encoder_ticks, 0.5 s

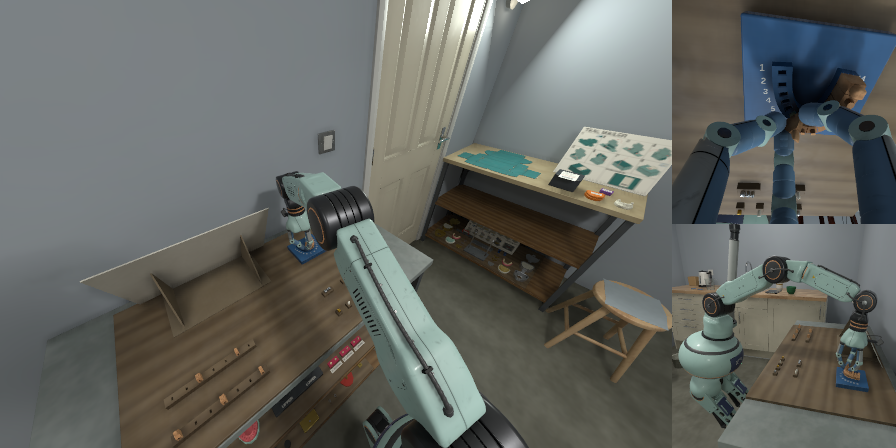R joints 13 48 54 -1 75 102, 592 -154 63, -12 -4 -99, -40 -91 8, 11, tips 0 -7 147, 20 12 146, -8 5 147. Torso joints 239. Base. Camera 41 154 650, 60 -51 -61, -64 -77 0
2194,2595,2662,2032,2901,3203,11,0,-7,147,20,12,146,-8,5,147,239,0,0,2048

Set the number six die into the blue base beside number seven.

2194,2599,2667,2032,2892,3203,7,0,-6,147,18,11,146,-6,4,146,239,0,0,2048
